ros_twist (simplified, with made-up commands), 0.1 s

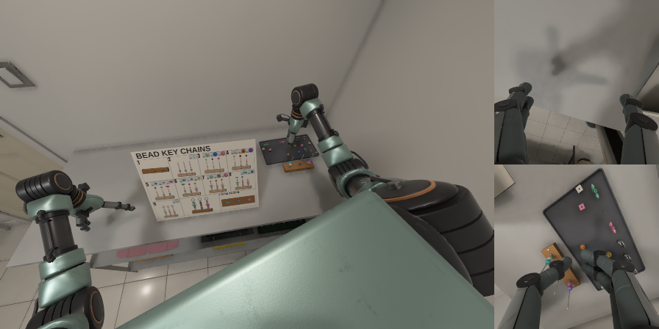R 513 -450 919, -1 1 -100, 73 -69 -1, 12, tips 0 -15 146, 12 14 147, -12 14 147. L 522 340 876, 0 0 -100, 0 -100 0, 126, tips 0 75 145, 12 -74 147, -12 -74 147. Base. Camera 119 -33 1486, 52 -26 -81, -44 -90 0

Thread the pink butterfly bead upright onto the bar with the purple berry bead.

right_twist: {linear: {x: 0.180, y: -0.071, z: -0.097}, angular: {x: -0.05, y: 0.08, z: 1.10}}
right_gripper: {position: 0.012}
right_thumb: {thumb_x: 0.000, thumb_y: 0.000, thumb_z: 0.000}
right_index: {index_x: 0.000, index_y: 0.000, index_z: 0.000}
right_middle: {middle_x: 0.000, middle_y: 0.000, middle_z: 0.000}
left_twist: {linear: {x: 0.000, y: 0.000, z: 0.000}, angular: {x: 0.00, y: 0.00, z: 0.00}}
left_gripper: {position: 0.126}
left_thumb: {thumb_x: 0.000, thumb_y: 0.000, thumb_z: 0.000}
left_index: {index_x: 0.000, index_y: 0.000, index_z: 0.000}
left_middle: {middle_x: 0.000, middle_y: 0.000, middle_z: 0.000}
cmd_vel: {linear: {x: 0.000, y: 0.000}, angular: {z: 0.00}}
